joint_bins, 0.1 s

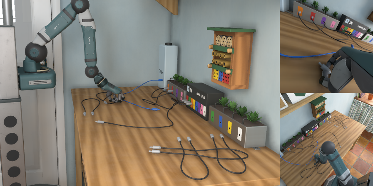R joints 18 37 140 -39 26, 475 -107 -5, 20 21 -96, 78 -63 2, 1, tips 18 35 105, 19 57 107, 6 45 63. Torso joints 649. Base. Camera -168 -1844 479, 40 89 -22, 91 -41 2

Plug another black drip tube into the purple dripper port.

128 136 131 106 149 1 128 127 128 128 129 128 128 128 128 128 128 128 128
